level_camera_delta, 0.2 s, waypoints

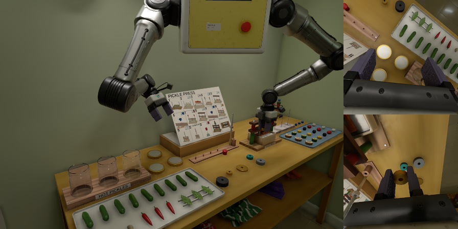R 504 428 1091, 0 100 0, 47 0 -88, 27. L -35 315 966, 52 79 -32, -50 -2 -86, 94. Base. Camera 594, 0 31 95, 100 0 0

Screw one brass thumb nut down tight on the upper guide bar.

R529485541500486500474 B500500500
